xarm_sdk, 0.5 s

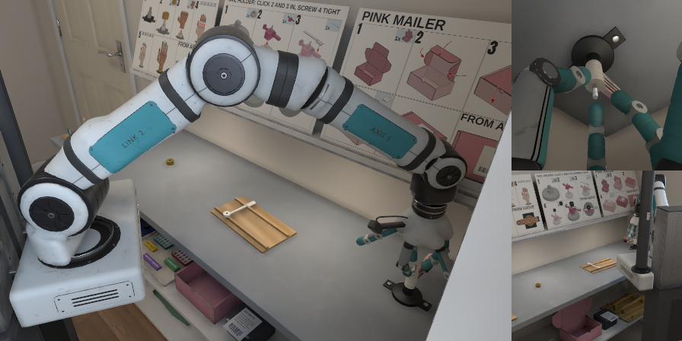R 709 -160 92, 8 3 -100, 92 37 9, 30, tips 0 -23 147, 112 -36 130, 14 19 146, -14 19 147, -113 -37 129. Base. Camera 203 -615 654, 27 82 -50, 95 -31 1
arm.set_servo_cartesian([709.0, -160.3, 91.9, 174.8, 0.1, 111.9])
arm.set_gripper_position(164)
arm.move_thumb(0.0, -23.0, 146.5)
arm.move_index(111.6, -36.0, 130.4)
arm.move_middle(13.9, 18.8, 146.2)
arm.move_ring(-14.1, 18.6, 146.7)
arm.move_little(-112.5, -36.6, 129.2)
base.move(0.0, 0.0, 0.0)

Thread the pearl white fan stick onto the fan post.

arm.set_servo_cartesian([647.9, -82.0, 120.5, 166.5, 3.6, 111.2])
arm.set_gripper_position(162)
arm.move_index(113.1, -36.4, 128.9)
arm.move_middle(14.0, 18.9, 146.1)
arm.move_ring(-13.8, 18.7, 146.1)
arm.move_little(-112.5, -36.7, 129.3)
base.move(-0.2, 0.2, 0.0)
